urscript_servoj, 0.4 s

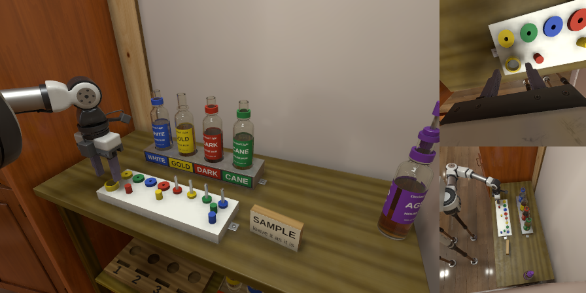R joints -100 85 100 129 101 86 150, 543 211 75, 0 1 -100, 1 -100 -1, 52. Torso joints 650. Base. Camera 176 -319 457, 78 40 -48, 44 -90 -4
servoj([-1.7382, 1.4800, 1.7395, 2.2483, 1.7560, 1.4981, 2.6112])
rq_move(134)
set_torso([0.650])
set_base([0.000, 0.000, 0.0000])

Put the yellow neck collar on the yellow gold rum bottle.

servoj([-1.7371, 1.4577, 1.7636, 2.2396, 1.7875, 1.4931, 2.6139])
set_torso([0.649])
set_base([0.000, 0.000, 0.0001])
